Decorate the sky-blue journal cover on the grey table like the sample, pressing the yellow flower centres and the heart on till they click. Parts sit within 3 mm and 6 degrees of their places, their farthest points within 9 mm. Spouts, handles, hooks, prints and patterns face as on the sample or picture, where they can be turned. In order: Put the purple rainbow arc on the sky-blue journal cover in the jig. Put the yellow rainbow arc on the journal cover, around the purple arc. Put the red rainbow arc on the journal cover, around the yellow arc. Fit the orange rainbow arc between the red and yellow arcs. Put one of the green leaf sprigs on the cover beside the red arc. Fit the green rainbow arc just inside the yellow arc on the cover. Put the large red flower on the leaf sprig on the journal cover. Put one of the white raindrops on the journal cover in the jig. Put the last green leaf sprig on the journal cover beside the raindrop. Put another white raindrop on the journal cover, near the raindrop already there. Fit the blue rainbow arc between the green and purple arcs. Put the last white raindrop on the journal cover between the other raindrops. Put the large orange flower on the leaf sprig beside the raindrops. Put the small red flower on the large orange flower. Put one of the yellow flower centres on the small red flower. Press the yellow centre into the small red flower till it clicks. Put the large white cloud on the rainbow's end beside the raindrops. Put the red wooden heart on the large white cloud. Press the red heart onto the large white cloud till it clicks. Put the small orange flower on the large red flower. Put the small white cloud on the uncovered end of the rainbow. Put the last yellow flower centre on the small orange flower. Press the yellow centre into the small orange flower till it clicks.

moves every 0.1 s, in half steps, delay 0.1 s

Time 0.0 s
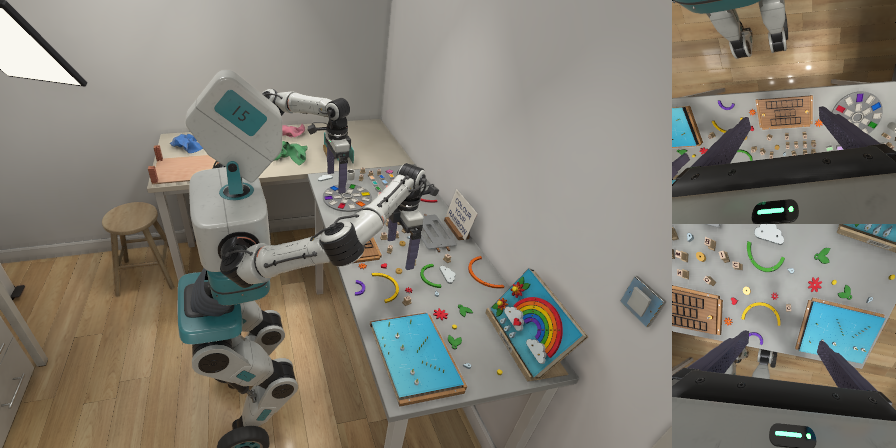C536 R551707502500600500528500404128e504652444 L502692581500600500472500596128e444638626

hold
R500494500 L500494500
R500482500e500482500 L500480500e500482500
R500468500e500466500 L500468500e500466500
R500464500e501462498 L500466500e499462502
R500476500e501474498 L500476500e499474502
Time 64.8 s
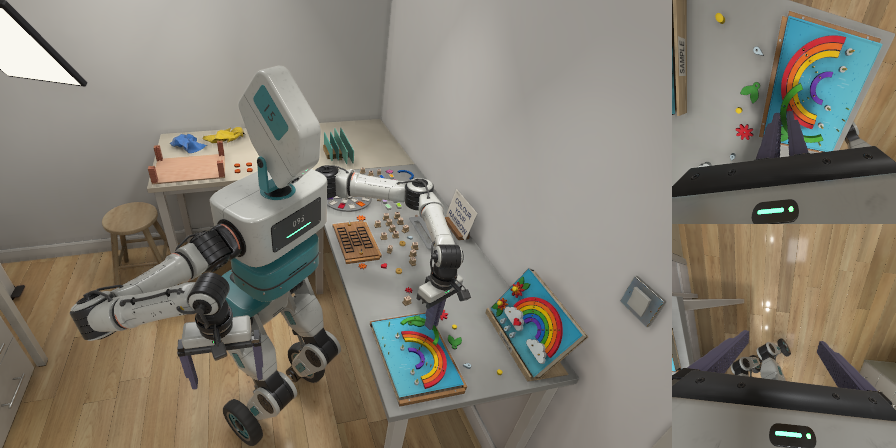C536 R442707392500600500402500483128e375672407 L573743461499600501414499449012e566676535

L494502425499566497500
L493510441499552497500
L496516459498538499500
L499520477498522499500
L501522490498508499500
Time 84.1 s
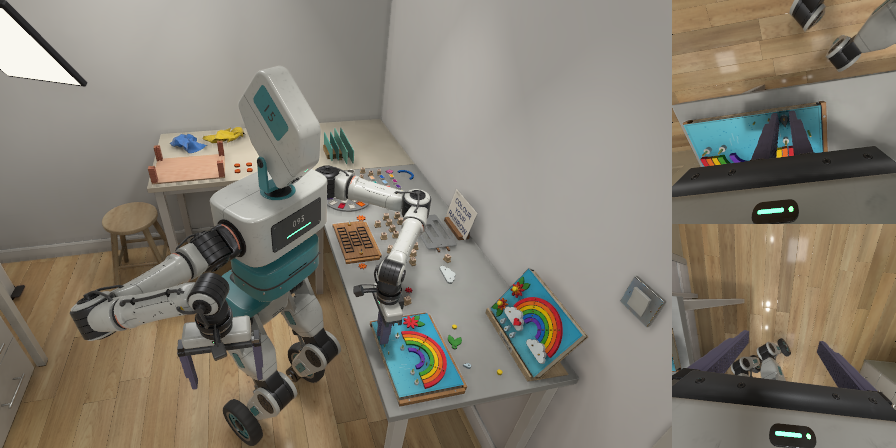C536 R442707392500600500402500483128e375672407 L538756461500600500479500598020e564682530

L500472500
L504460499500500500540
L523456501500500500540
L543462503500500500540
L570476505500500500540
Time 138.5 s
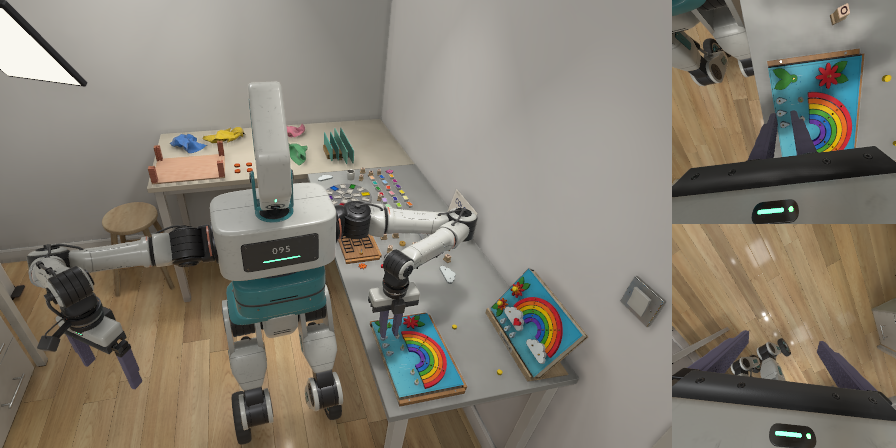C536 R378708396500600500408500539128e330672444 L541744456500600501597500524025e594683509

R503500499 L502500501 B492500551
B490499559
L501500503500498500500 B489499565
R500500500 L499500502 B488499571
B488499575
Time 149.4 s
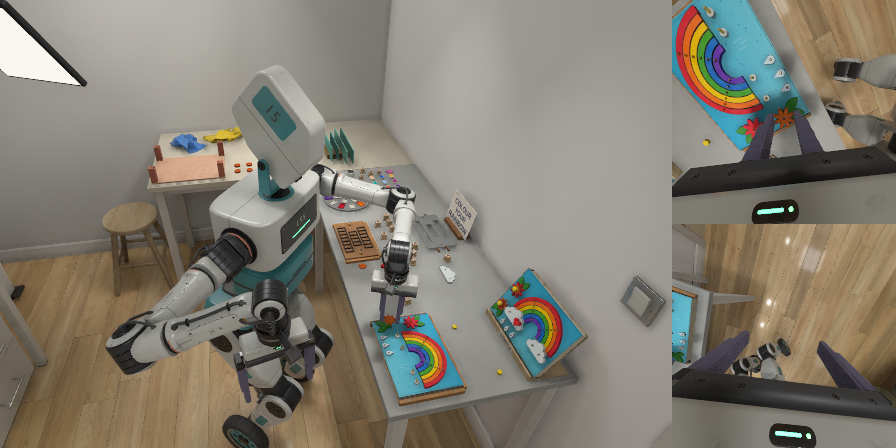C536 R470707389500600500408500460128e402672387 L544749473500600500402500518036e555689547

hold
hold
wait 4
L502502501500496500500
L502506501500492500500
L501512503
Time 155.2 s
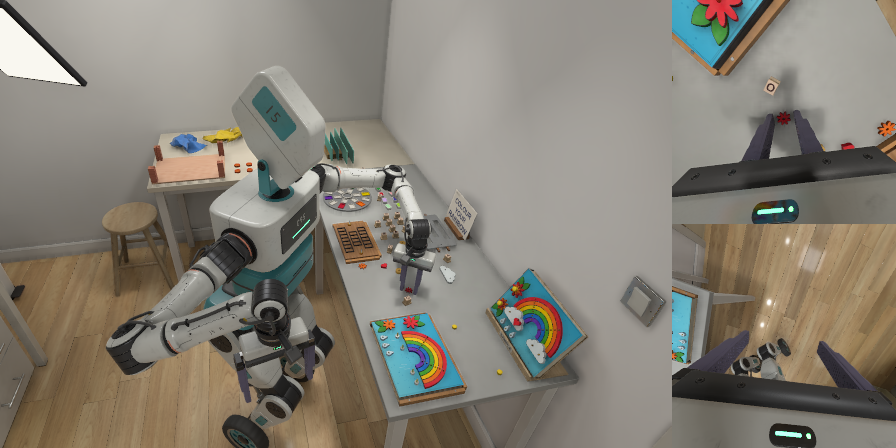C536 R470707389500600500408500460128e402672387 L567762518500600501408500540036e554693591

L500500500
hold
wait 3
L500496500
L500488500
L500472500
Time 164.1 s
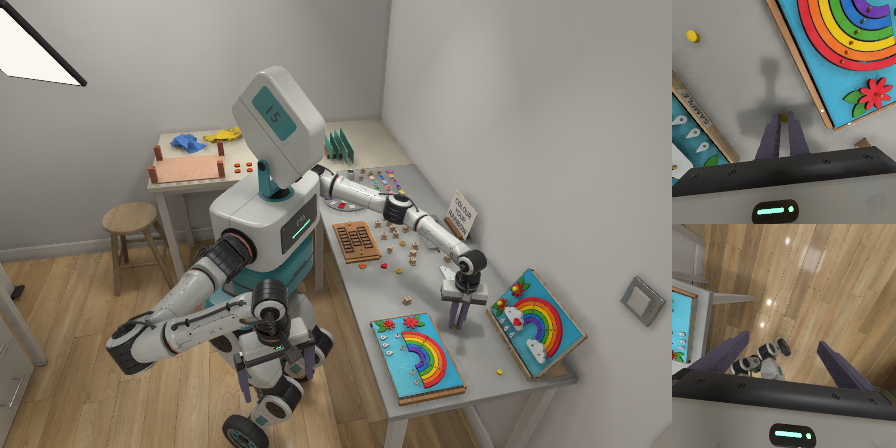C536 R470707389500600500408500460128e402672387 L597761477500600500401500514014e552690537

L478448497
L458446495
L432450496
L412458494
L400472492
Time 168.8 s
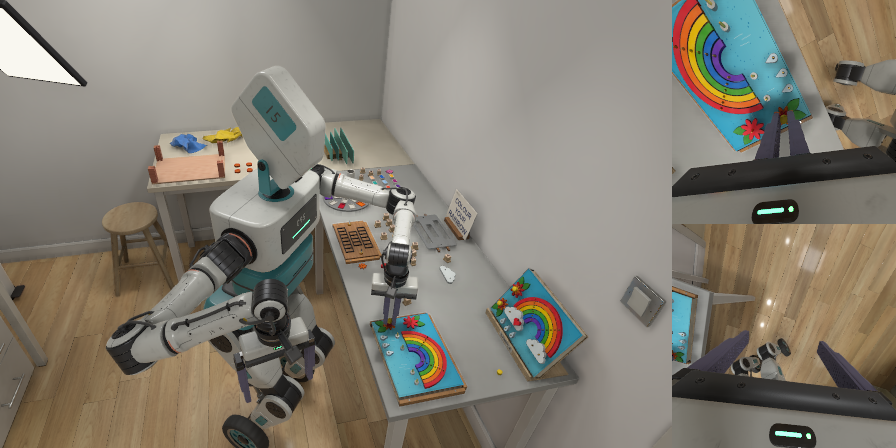C536 R470707389500600500408500460128e402672387 L544751473500600500401500514014e555690547

hold
hold
hold
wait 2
L500494500
L500490500
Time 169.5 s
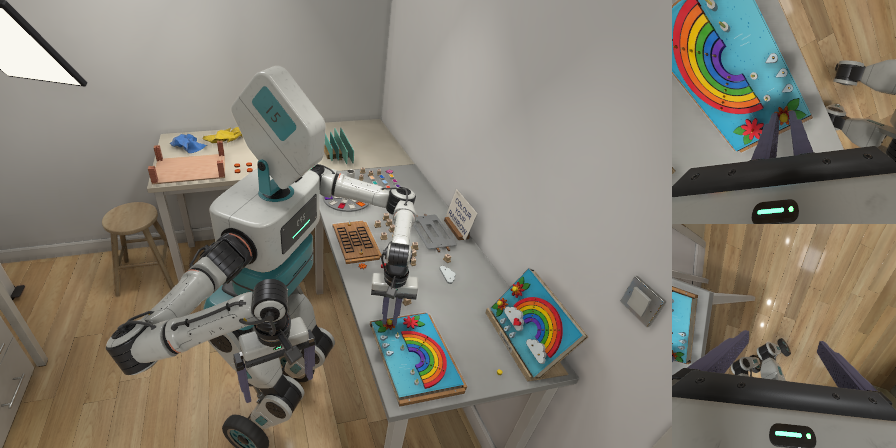C536 R470707389500600500408500460128e402672387 L544751473500600500401500514020e555690547

L500488500
L500490500
L500494500
hold
L500500500500500500480
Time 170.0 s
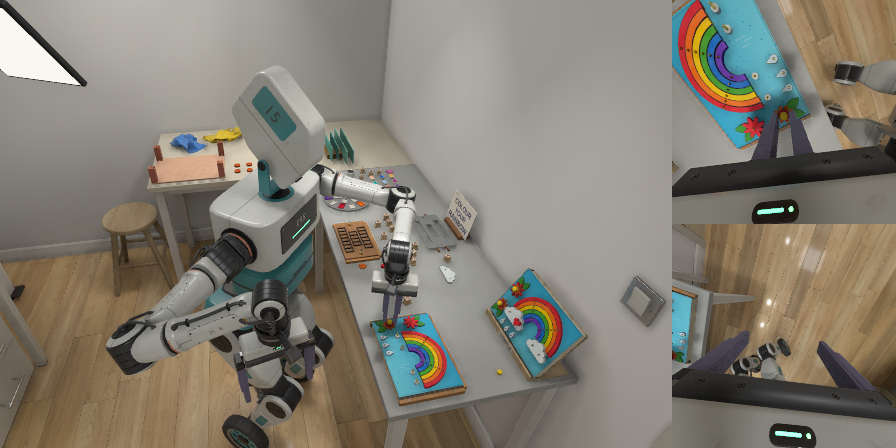C536 R470707389500600500408500460128e402672387 L544749473500600499401500514020e555688547

hold
hold
hold
hold
L500502500
L500504500
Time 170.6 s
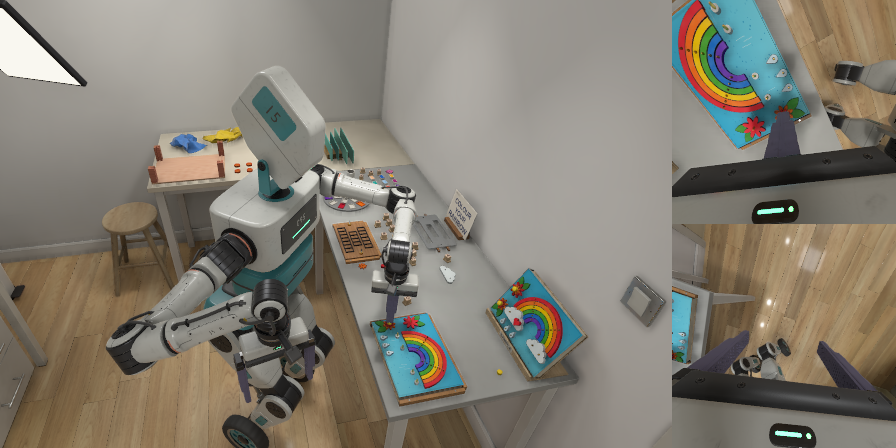C536 R470707389500600500408500460128e402672387 L544749473500600499401500514000e555688547

L500510500
L500516500
L500518500
L499526502502500501500
L499534502
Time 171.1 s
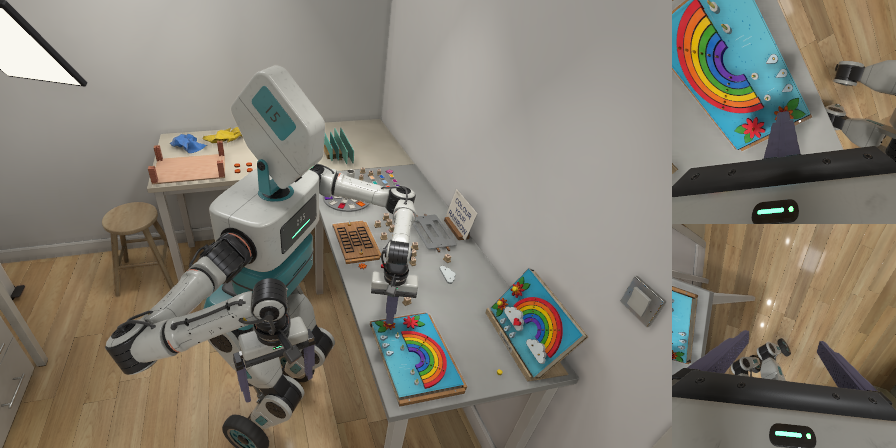C536 R470707389500600500408500460128e402672387 L544750473500600499401501514000e555689547

L500538500
L500542500
hold
L499544502
hold
hold
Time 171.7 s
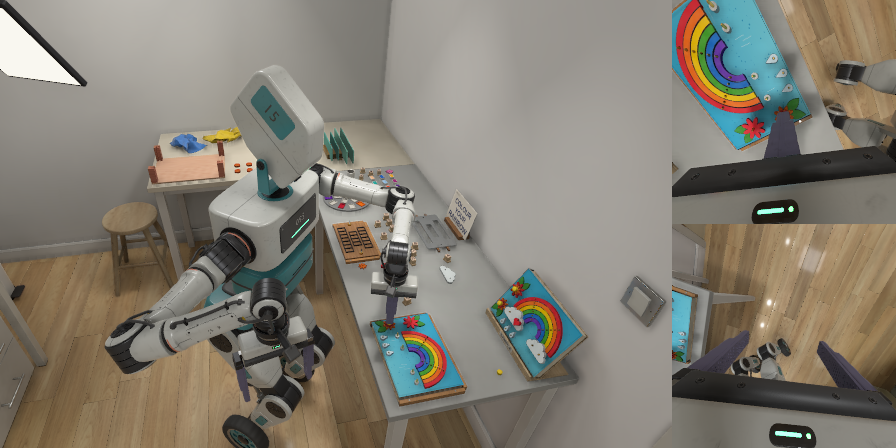C536 R469707389500600500408500460128e402672387 L544750473501600499401501514000e555689547

hold
L500546500
hold
L500548500
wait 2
L499534502
L499520502
L500506500
L500496500
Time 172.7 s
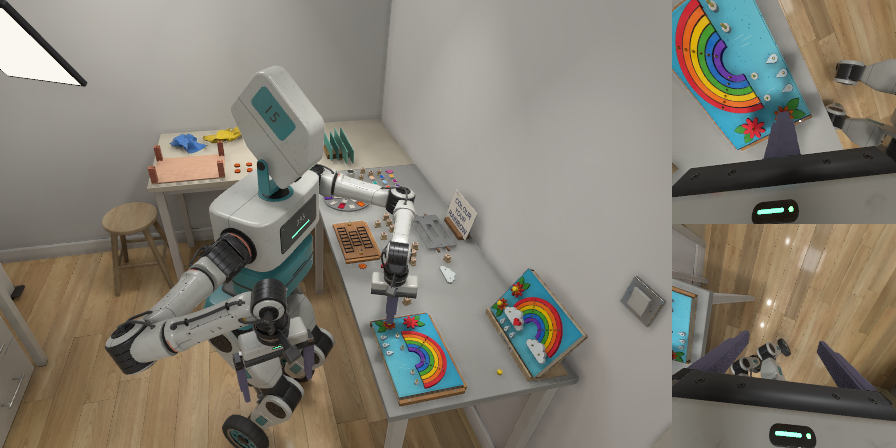C536 R470707389500600500408500460128e402672387 L544750473500600500401500514000e555689546

L500494500
hold
hold
hold
L503496503
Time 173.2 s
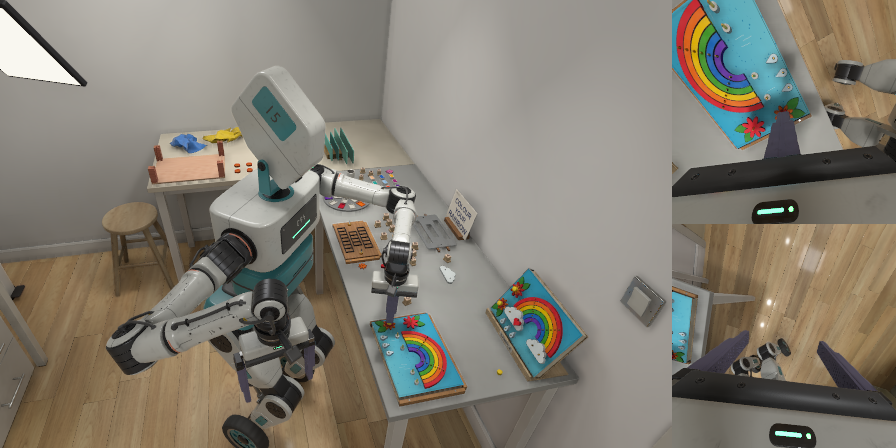C536 R470707389500600500408500460128e402672387 L544749473500600500401500514000e555689547

L508490509500498500500
L524482524500496500500
L541478544500494500540
L557482560500492500540
L567490569500490500540
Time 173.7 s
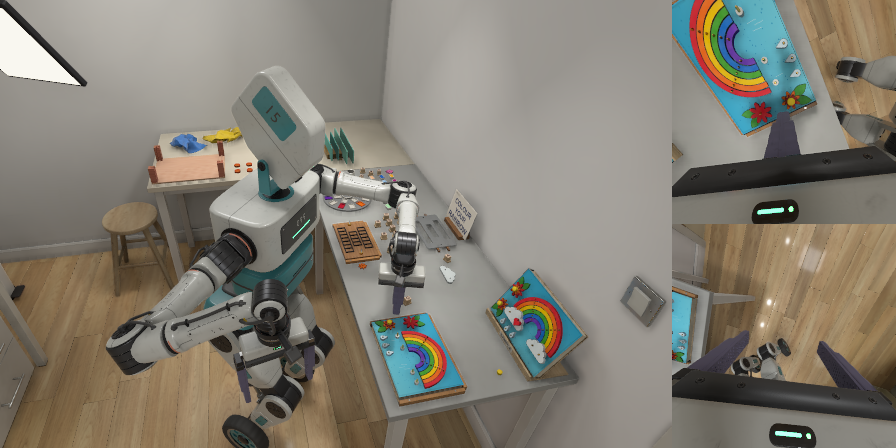C536 R470707389500600500408500460128e402672387 L551745480500600500401500510000e557687552

L569498574500490500540
L569500576500490500540
L569500574500490500540
L571500574503490499519
L571502574503490499500
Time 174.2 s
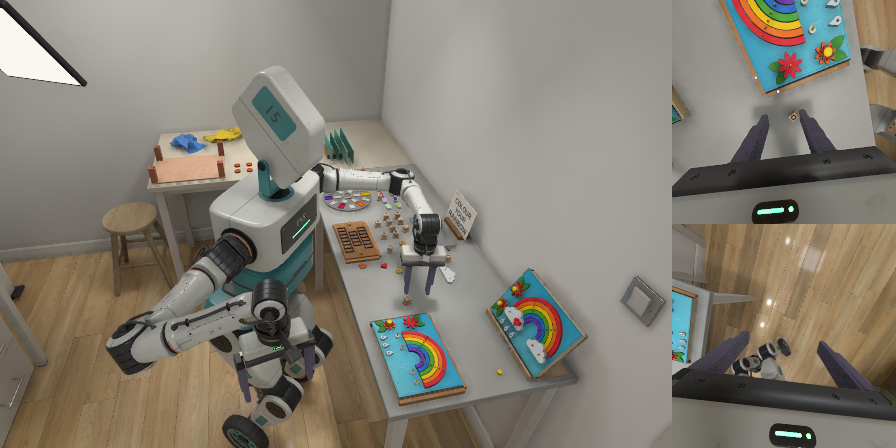C536 R470707389500600500408500460128e402672387 L570744500500600499400500500057e558686572

L569502574500490500500
L569502574500488500500
L572500573500488500500
L570500572501490498500
L570500572501490498500
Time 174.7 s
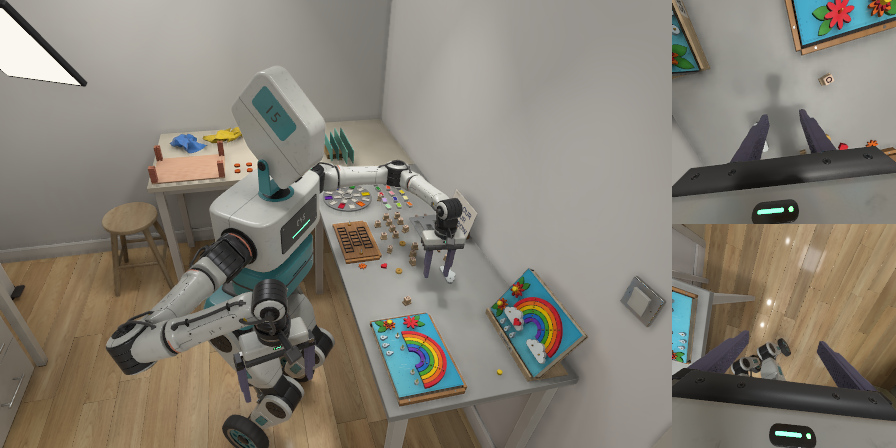C536 R470707389500600500408500460128e402672387 L589744520500600499400500490057e556686586

L568502571501490498500
L561506565500492500500
L547516550500494500500
L534526533503494499500
L518532516
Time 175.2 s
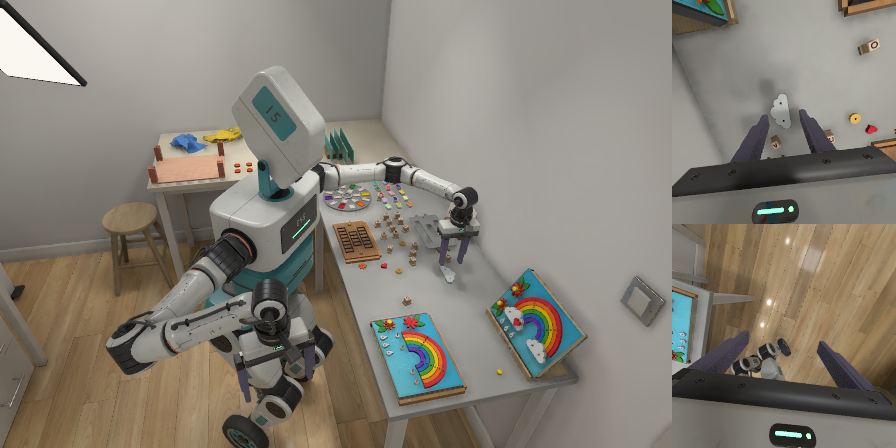C536 R470707389500600500408500460128e402672387 L605747537500600499402500482057e554686592

L505532506
L501528503
L500520500
L501512498
hold
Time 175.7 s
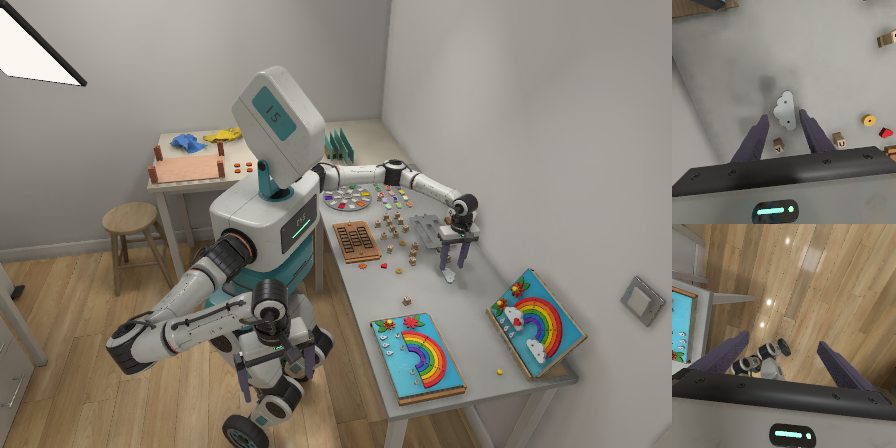C536 R470707389500600500408500460128e402672387 L606754538500600500402500482057e554688592

hold
hold
L499506497498500499500
L501512498497500501500
L501522498
L501530498
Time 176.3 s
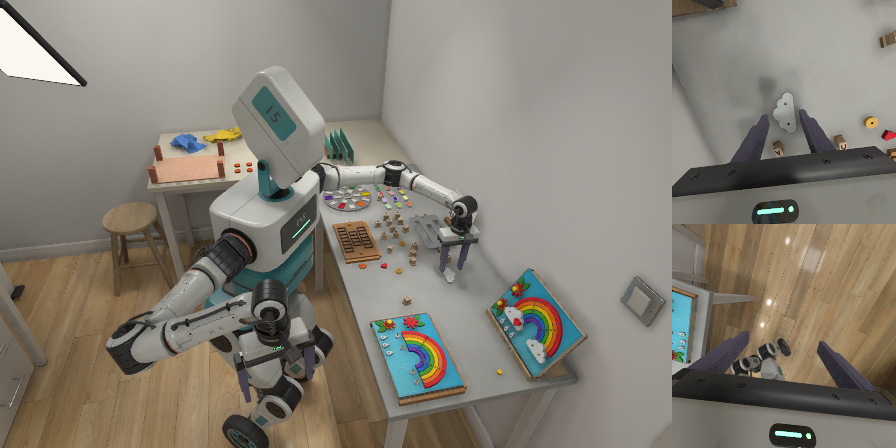C536 R470707389500600500408500460128e402672387 L606756538500600499402500482057e554689592

L500530500
L499526502
L500516500
L500508500
hold
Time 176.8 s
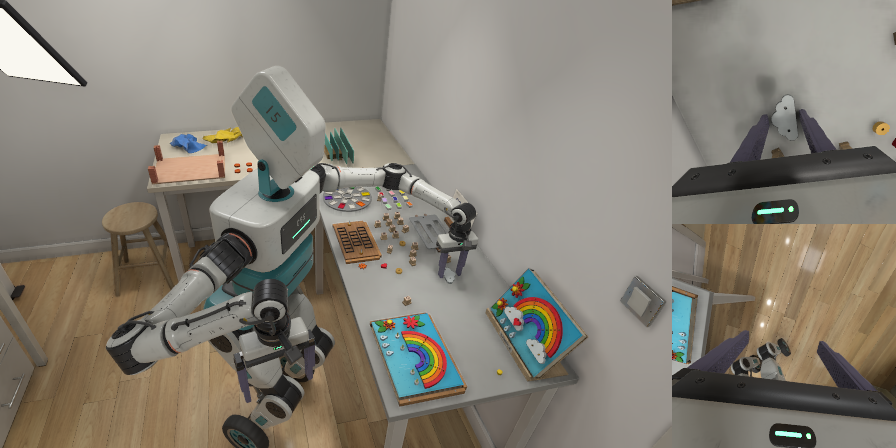C536 R470707389500600500408500460128e402672387 L606762538500600499402500482057e554692592

hold
L502500501500500500460
L500500500500500500460
L500500500500500500460
L500500500
L500500500500500500460
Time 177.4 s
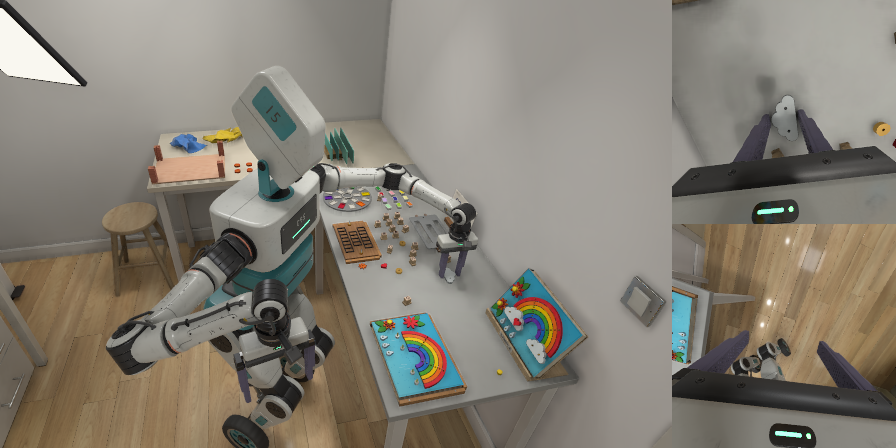C536 R470707389500600500408500460128e402672387 L606762538500600499402500482045e554692592

L500500500500500500490
L500500500500500500490
L500500500500500500490
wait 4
L500494500
L500488500
L500472500
L497458497
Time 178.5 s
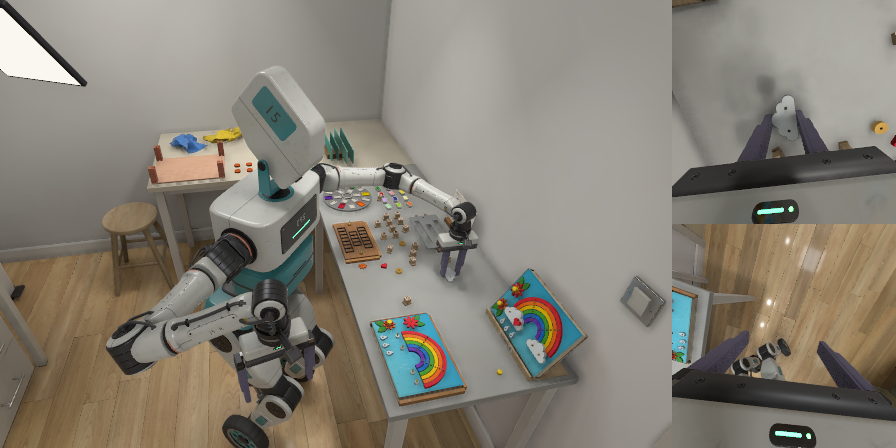C536 R470707389500600500408500460128e402672387 L606760538500600499402500482044e554691592

L489446482
L477446466
L463450444
L450458426
L444472416500498500500
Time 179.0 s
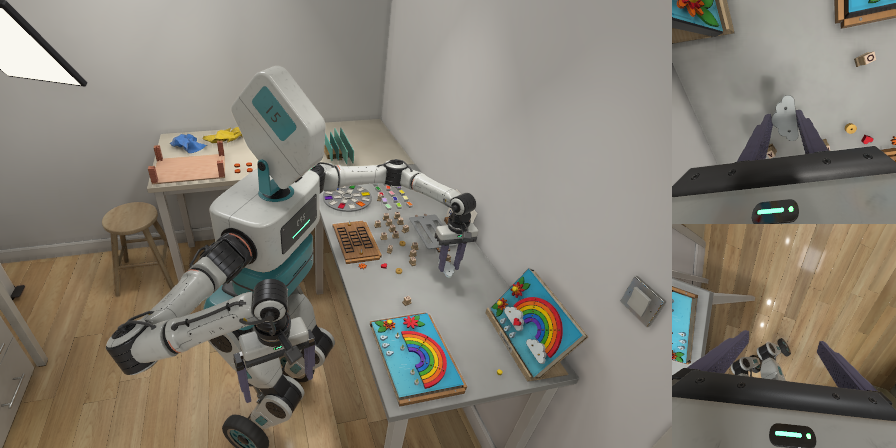C536 R470707389500600500408500460128e402672387 L600747529500600499402500482044e555687590

L443486415e512488454
L443494415e512490449
L443498415e509502444
L444500416e507506437
L444500416500498500500e504498439
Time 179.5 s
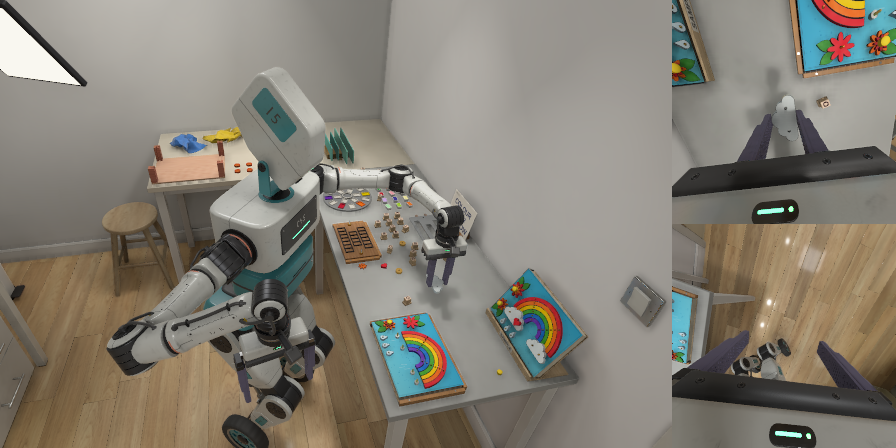C536 R470707389500600500408500460128e402672387 L584744505500600500402500481044e558685577

L443502415e501500435
L443500415
L444498416
L444502416
L444500416
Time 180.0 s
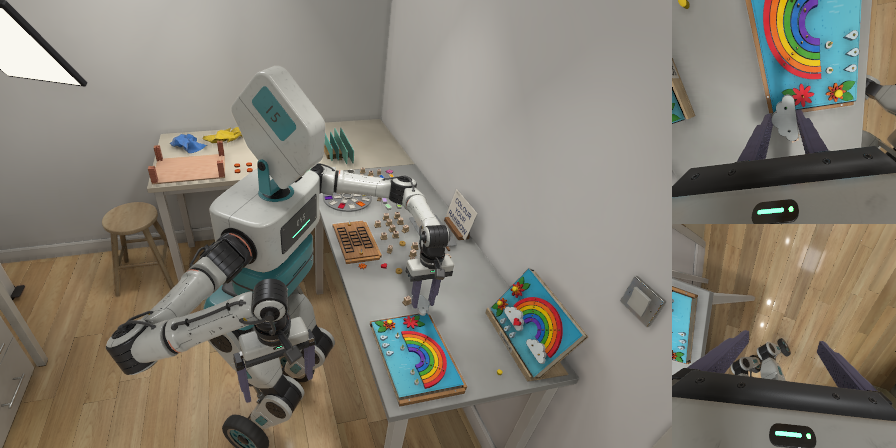C536 R470707389500600500408500460128e402672387 L569744482500600500402500480044e558685558

L444500418498498499500
L445500420
L450502426
L462508440
L475514459
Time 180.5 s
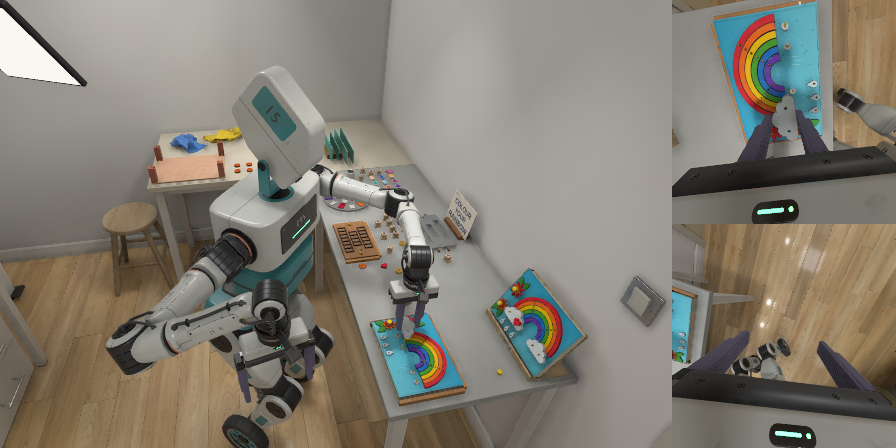C536 R470707389500600500408500460128e402672387 L554744461500600500402500479044e552685537

L486518479
L494518492
L500516500
L500512500
L500506500
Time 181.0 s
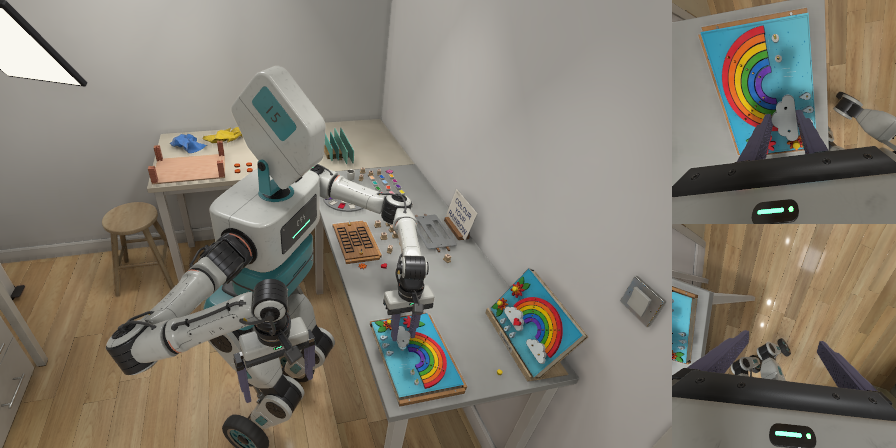C536 R470707389500600500408500460128e402672387 L552749457500600499402500479044e550687532

L500502500
hold
hold
L500502500501498503500
L502506501
L501512498
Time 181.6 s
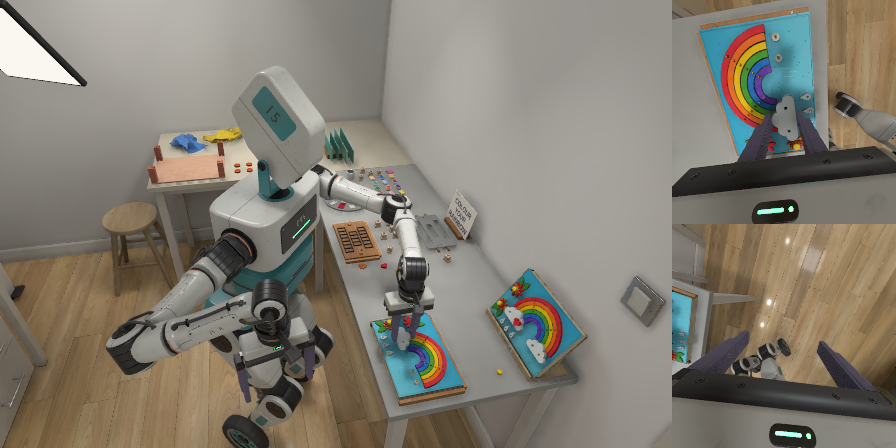C536 R470707389500600500408500460128e402672387 L552750457499600500402499478044e549687532

L500516500
L500516500
L500514500
L500510500
L500506500498500499510
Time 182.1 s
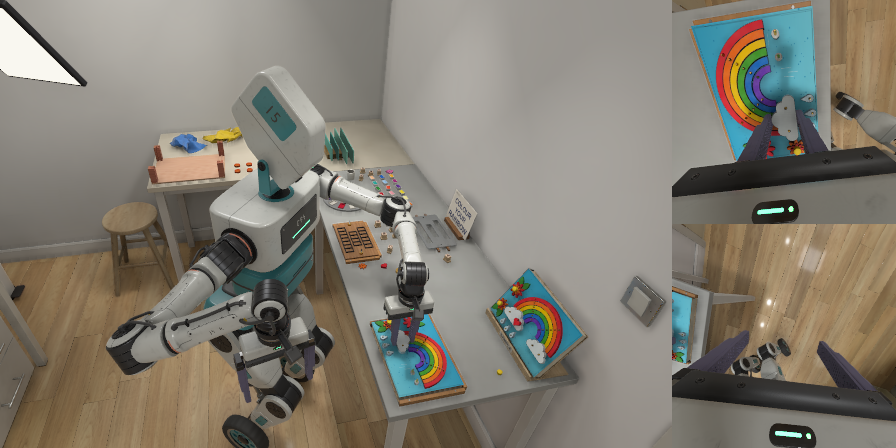C536 R470707389500600500408500460128e402672387 L552753456499600500402499478044e549689531

L500502500498500499506
hold
hold
hold
hold
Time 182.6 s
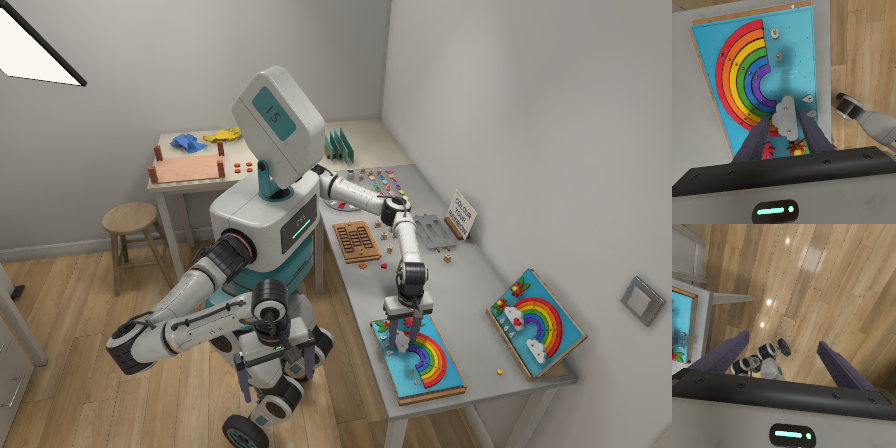C536 R470707389500600500408500460128e402672387 L552754456500600499402499478050e549689532

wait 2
L500494500
L500486500501500498500
L501472504
L499462510500498500487
L500462534502496501500
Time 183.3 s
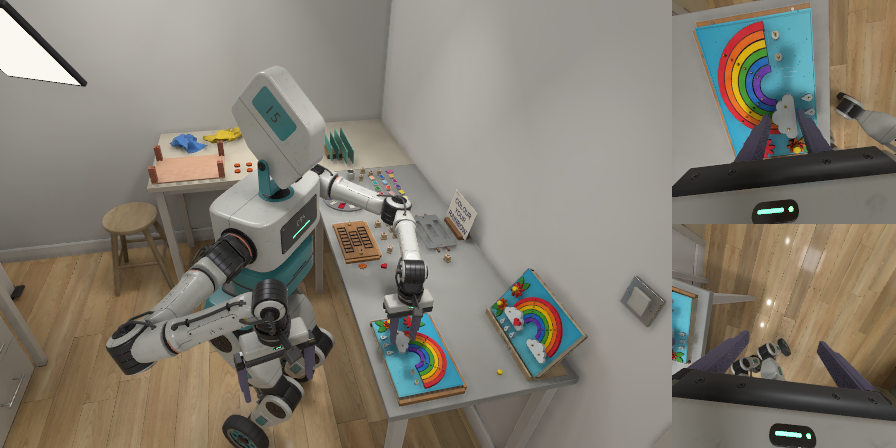C536 R470707389500600500408500460128e402672387 L552751457500600499402500478050e550688532

L498470560502494501500
L497482583500492500500
L495494597500492500500
L495500603501490503500
L495500605501490503500
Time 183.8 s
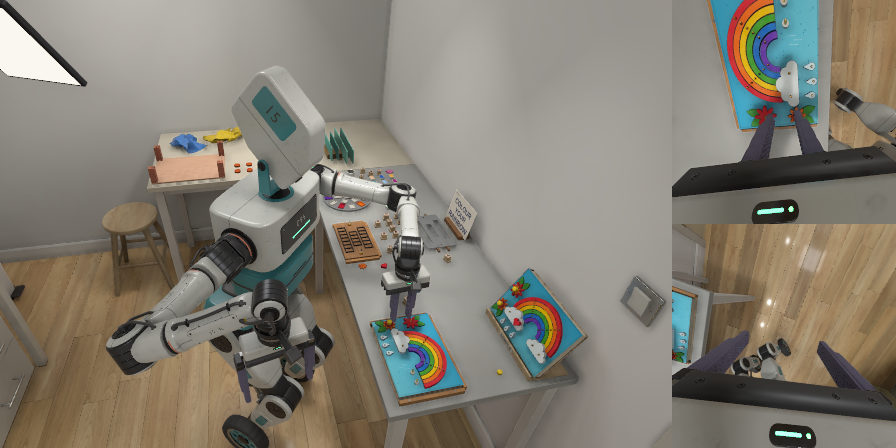C536 R470707389500600500408500460128e402672387 L551744474501600499404501472037e556686549

L495502605501490503500
L495502605504490501500
L497502606504490501500
L495500605501490503500
L495500605501490503500
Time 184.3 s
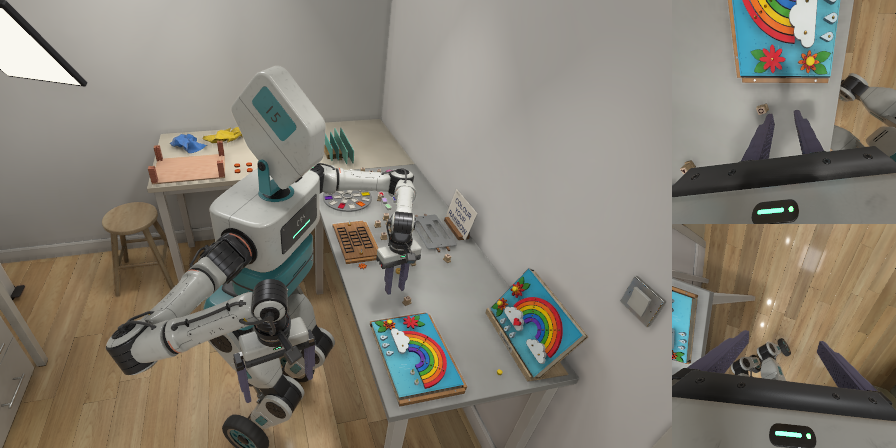C536 R470707389500600500408500460128e402672387 L550744503501600500407501463037e558687577

L495502603502490501500
L495502603502490501500
L497500604502490501500
L496502601501492503500
L496506595501492503500
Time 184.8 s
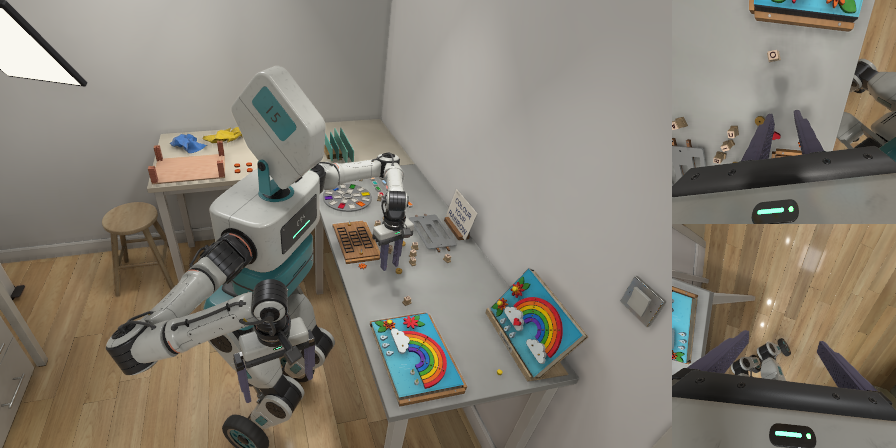C536 R470707389500600500408500460128e402672387 L549744531501600499411501455037e548687606

L496514574502492501500
L497524551
L499532529502498501500
L501534511
L501528503
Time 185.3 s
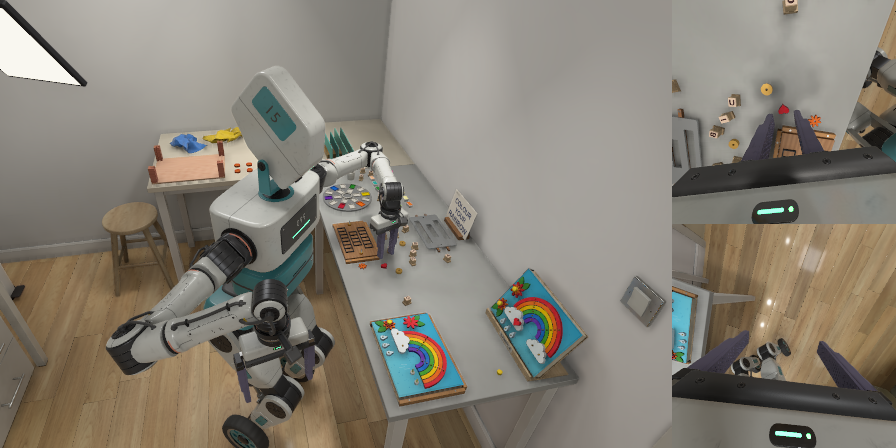C536 R470707389500600500408500460128e402672387 L548749549500600500413500450037e536686623

L500520500
L500512500
hold
hold
hold
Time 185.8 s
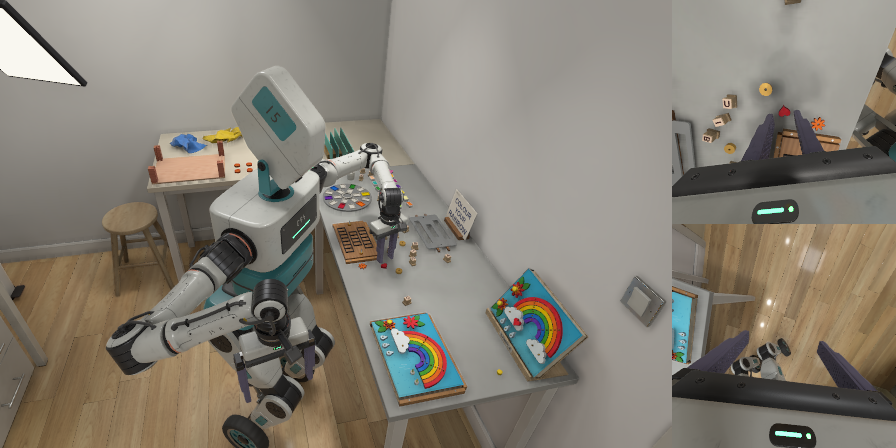C536 R470707389500600500408500460128e402672387 L548754549500600500413500450037e535687623

L501506498
L501512496
L501522498
L500528500
L500528500
L500524500
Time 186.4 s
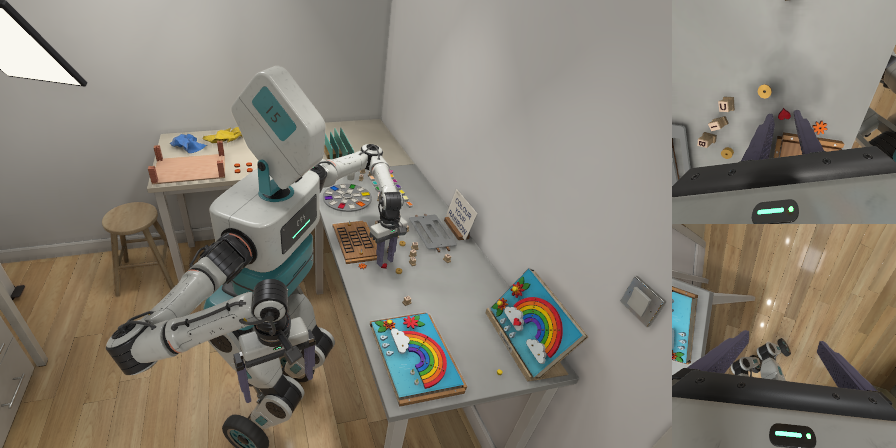C536 R470707389500600500408500460128e402672387 L548758549500600500413500450037e536688622

L498516499
L500508500
hold
hold
L500500500500500500463
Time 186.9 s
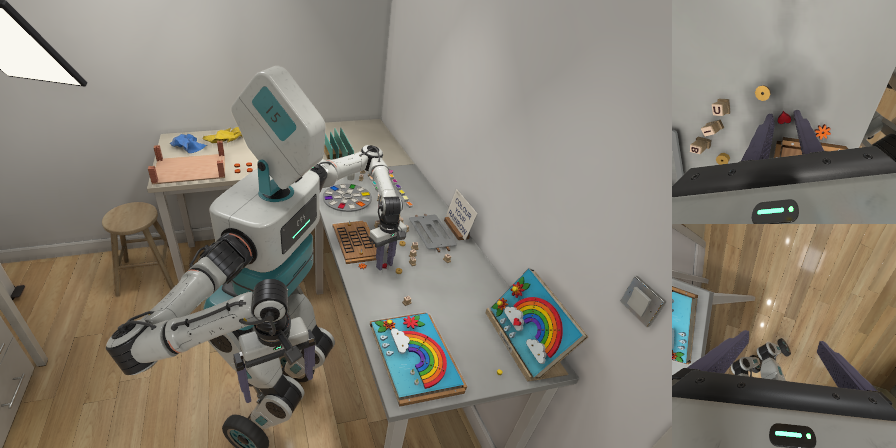C536 R470707389500600500408500460128e402672387 L548762549500600500414500450037e536689622

hold
hold
hold
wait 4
L500496500
L500488500
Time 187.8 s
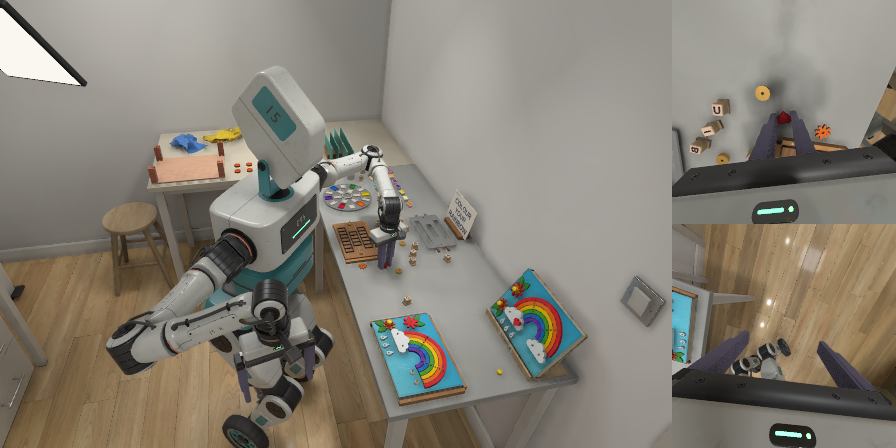C536 R470707389500600500408500460128e402672387 L548762549500600500413500450024e536689622

L500472500
L501458496500502500500
L500448479500512500500
L500446458500522500500
L504450432502536501500e557496432
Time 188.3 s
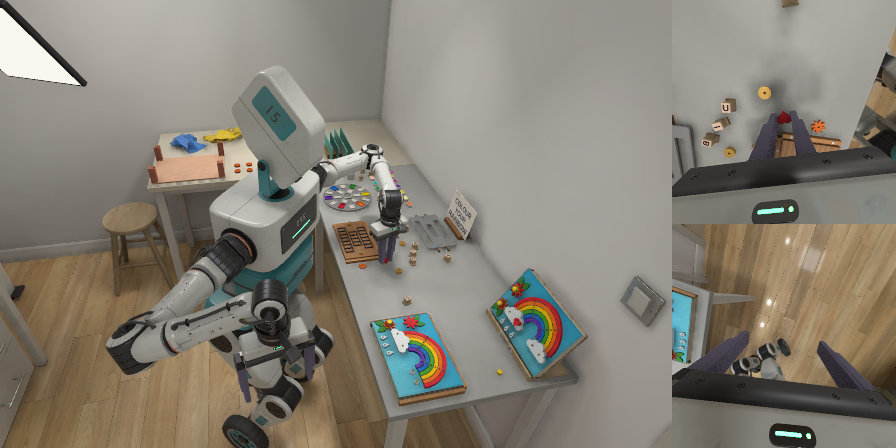C536 R470707389500600500408500460128e402672387 L548753547500600500412500453024e537688621

L504458413502548501500e566496409
L503472403500554500500e561496404
L504486399498556499500
L505494397498556499500
L504498399500556500500
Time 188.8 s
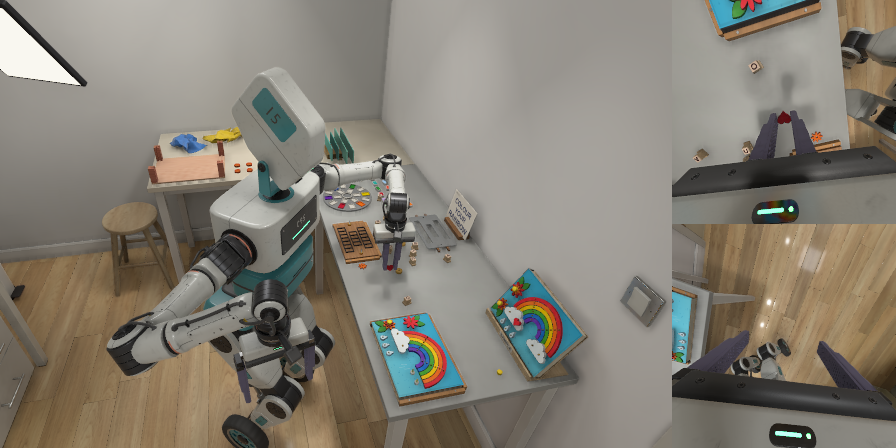C536 R470708389500600500408500460128e402672387 L549744524500600501400500496024e553687597

L504502399500556500500
L504502399498556499500
L504500399496556499500
L504498399496556499500
L504500399498556499500
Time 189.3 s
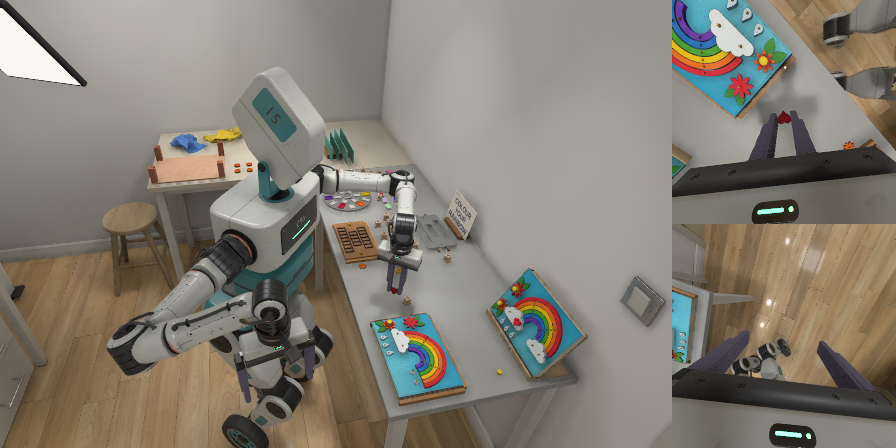C536 R470707389500600500408500460128e402672387 L550744496500600501412499547024e558687569

L504502399498558499500
L507500397498558499500
L506500399498556499500
L505500403498552499500
L505504409497548497500
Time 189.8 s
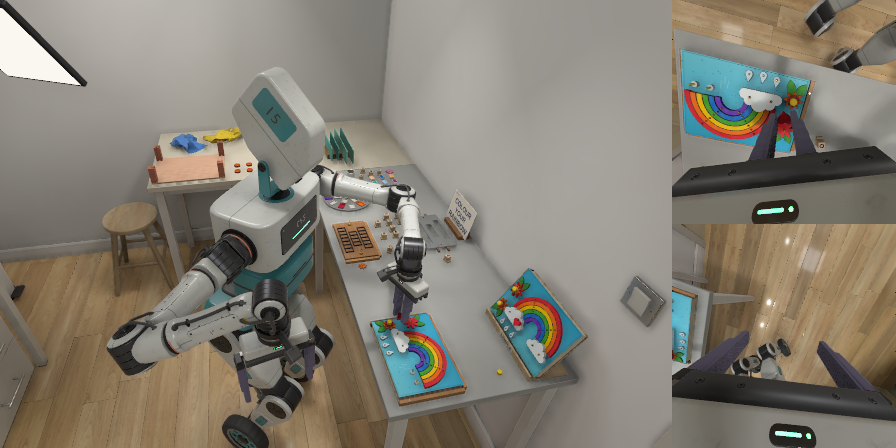C536 R470707389500600500408500460128e402672387 L551744468499600501449499586024e554685542

L505510430497538497500
L504514453498526499500
L504516474498514499500
L503518490498506499500
L503516499
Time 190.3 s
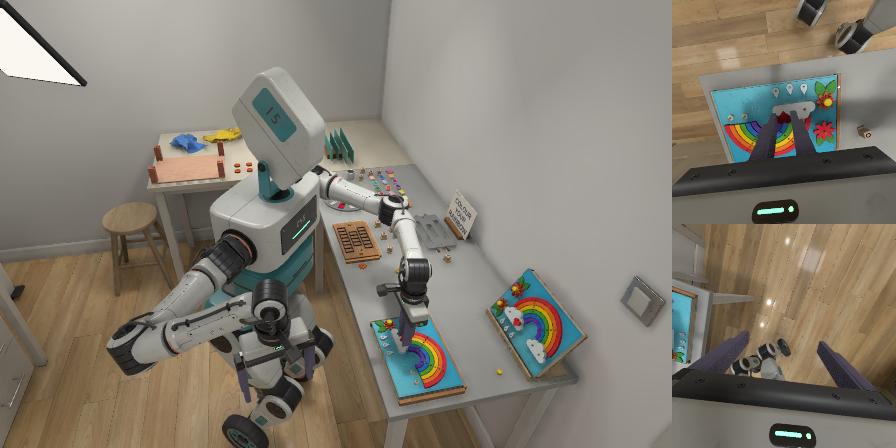C536 R470707389500600500408500460128e402672387 L552746451500600500478500598024e546685526

L502512501
hold
L500502500
hold
hold
L499504502
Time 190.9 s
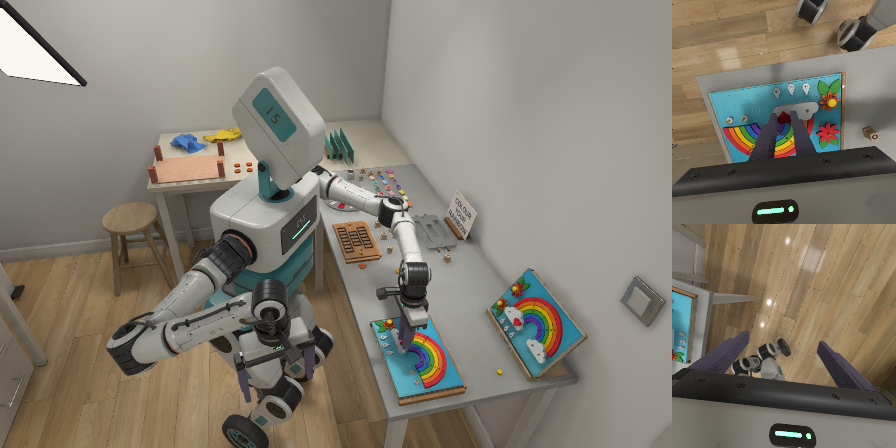C536 R470707389500600500408500460128e402672387 L552749451500600500479500598024e546686526

L499506502502498501500
L499510502
L498514499
L500512500
L500508500
